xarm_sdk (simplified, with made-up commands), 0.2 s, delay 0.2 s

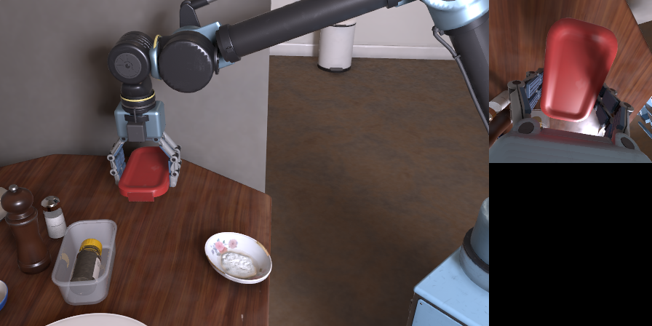R 800 558 75, 0 0 -100, -69 -72 0, 97. Camera 29 980 645, 63 -56 -53, -66 -75 0
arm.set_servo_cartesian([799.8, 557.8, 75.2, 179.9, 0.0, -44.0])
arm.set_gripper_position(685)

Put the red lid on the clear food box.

arm.set_servo_cartesian([740.7, 652.1, 102.1, 180.1, 0.0, -40.4])
arm.set_gripper_position(644)
